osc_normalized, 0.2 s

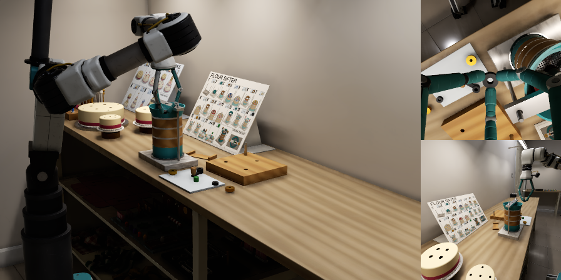R 424 49 225, 1 0 -100, 67 75 0, 16, tips 0 -15 198, 12 7 198, -12 7 198. Base. Camera 3 -1943 674, 27 93 -26, 96 -28 0

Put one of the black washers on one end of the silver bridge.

[0.119, 0.060, 0.139, 0.010, 0.001, 0.205, 0.99, 0.000, 0.000, 0.000, 0.000, 0.000, 0.000, 0.000, 0.000, 0.000, 0.000, 0.000, 0.000]
